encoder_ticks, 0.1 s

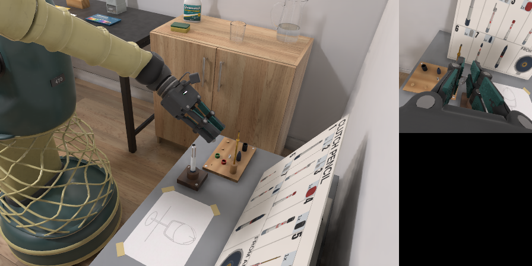R joints 133 25 45 121 -132 -62 -63, 790 -68 148, 84 -7 -53, -9 -100 -1, 16. Torso joints 458. Base. Camera 997 -677 642, -29 73 -62, 91 40 4
3566,2336,2563,3429,551,1346,1326,16,458,0,0,2048

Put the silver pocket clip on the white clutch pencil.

3604,2367,2553,3450,585,1332,1308,0,457,0,0,2048
